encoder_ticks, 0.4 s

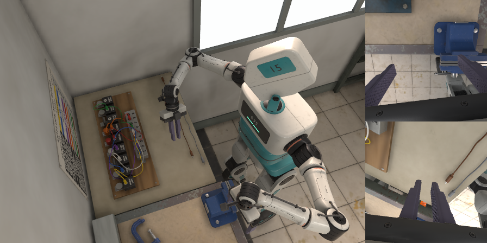R joints 59 67 -53 116 95 -77 125, 435 -215 141, 15 44 -88, -97 -10 -22, 21. L joints 125 61 -101 108 112 -103 48, 399 300 281, 0 0 -100, 0 -100 0, 128. Torso joints 397. Base. Camera 742 540 1576, -22 -48 -85, -89 45 -2
2716,2812,1441,3369,3129,1175,3475,21,3469,2742,893,3274,3323,876,2590,128,397,0,0,2048

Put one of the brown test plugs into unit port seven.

2500,2979,1429,3417,3333,1444,3401,21,3468,2740,893,3273,3322,876,2590,128,397,0,0,2048
